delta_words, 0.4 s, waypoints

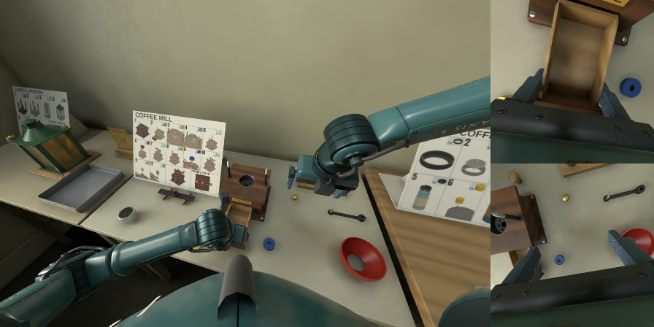R 178 333 280, 10 94 33, 97 -1 -26, 110. L -40 514 248, 13 91 39, 96 -2 -27, 81. Base. Head -2 41. Camera 553, 0 66 75, 100 0 0

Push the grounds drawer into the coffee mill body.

R right 0 L right 7 away 28 tipnear 1 close 10 B500500500
